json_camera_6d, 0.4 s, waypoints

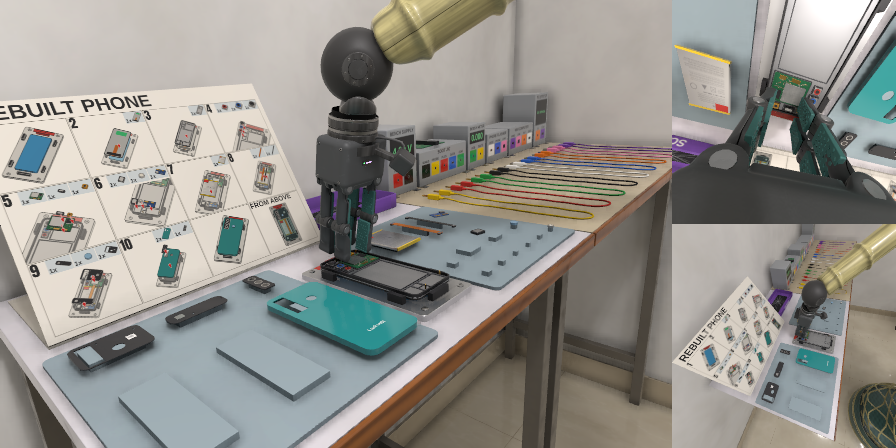R 14 21 655, -5 91 40, -70 26 -67, 30. Camera 1140, -7 -95 -29
{"arm": {"position": [0.014, 0.021, 0.655], "rotation": [0.714, 0.315, -0.626, -0.699, 0.258, -0.667], "gripper": 0.030}}

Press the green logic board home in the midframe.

{"arm": {"position": [0.014, 0.021, 0.656], "rotation": [0.712, 0.319, -0.625, -0.700, 0.258, -0.666], "gripper": 0.000}}
